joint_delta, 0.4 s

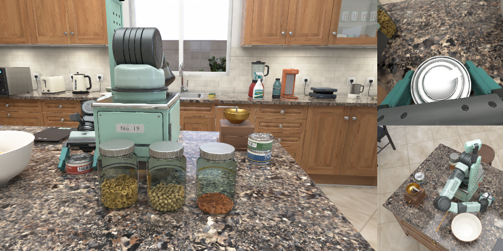R joints -87 101 51 132 -69 47 98, -203 -51 933, 11 -78 -61, -99 -14 0, 94. Camera 200 -750 1250, -8 97 -24, 100 8 1

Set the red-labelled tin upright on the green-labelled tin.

R497498498501495496505483
